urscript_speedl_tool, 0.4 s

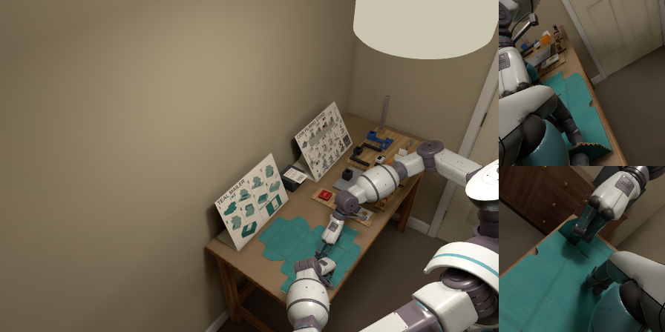R 255 1483 1049, -9 99 5, -65 -2 -76, 119, tips 23 -13 151, 30 130 153, 6 130 155. L 214 1471 871, 3 100 -2, -59 0 -81, 0, tips 24 -42 133, 29 -62 133, 8 -57 85. Base. Camera 1493, -5 66 75, 100 8 0

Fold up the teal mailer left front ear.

speedl(in_tool([0.000, 0.000, 0.000, 0.00, 0.00, 0.00]), a=5) # right
rq_move(24) # right
set_thumb([0.000, 0.000, 0.000]) # right
set_index([0.000, 0.000, 0.000]) # right
set_middle([0.000, 0.000, 0.000]) # right
speedl(in_tool([-0.052, -0.004, -0.019, 0.00, 0.33, -0.01]), a=5) # left
rq_move(255) # left
set_thumb([0.002, -0.008, -0.001]) # left
set_index([0.002, 0.009, -0.003]) # left
set_middle([0.000, -0.001, -0.006]) # left
set_base([0.000, 0.000, 0.002])
